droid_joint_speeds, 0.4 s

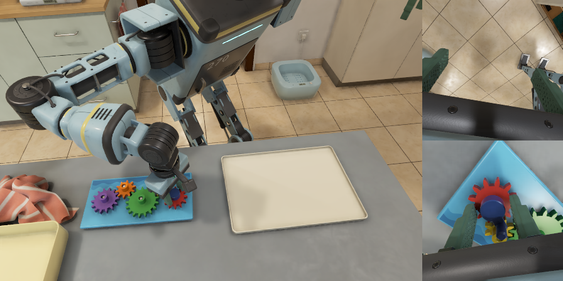R joints 122 92 -98 127 -94 84 -163, 361 -431 48, 1 2 -100, 31 -95 -1, 44. L joints 14 113 24 84 111 -98 4, 442 562 264, 0 0 -100, 0 -100 0, 110. Torso joints 359. Base. Camera 711 -571 673, -52 41 -75, 65 76 -3

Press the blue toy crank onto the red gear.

[0.09, 0.03, 0.16, 0.02, 0.14, 0.20, -0.01, 0.52, 0.00, 0.00, 0.00, 0.00, 0.00, 0.00, 0.00, 0.00, 0.000, 0.000, 0.000, 0.000]
